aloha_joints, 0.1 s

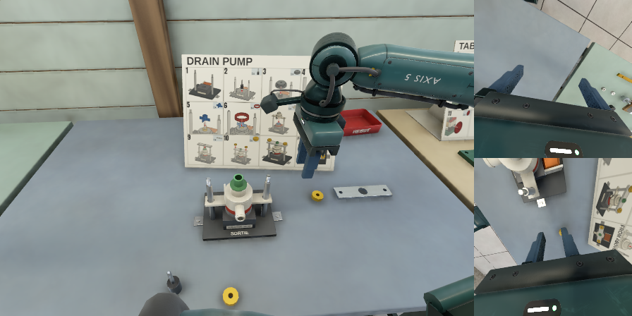R joints 100 60 -94 117 -83 92 -21, 401 -248 940, 0 0 -100, 98 -21 0, 32. L joints 105 71 -86 108 101 -106 39, 402 348 1014, 0 0 -100, 0 100 0, 110. Torso joints 330. Base. Head -16 42. Camera 110 -23 1265, 72 -20 -67, -27 -96 0
[1.837, 1.236, -1.506, 1.893, 1.759, -1.841, 0.687, 1.00, 1.748, 1.046, -1.637, 2.038, -1.455, 1.609, -0.373, 0.29, 0.330, 0.000, 0.000, 0.000, -0.274, 0.729]

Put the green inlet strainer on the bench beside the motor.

[1.839, 1.235, -1.505, 1.892, 1.761, -1.843, 0.687, 1.00, 1.801, 0.900, -1.643, 2.018, -1.395, 1.605, -0.248, 0.29, 0.329, 0.000, 0.000, 0.000, -0.274, 0.729]
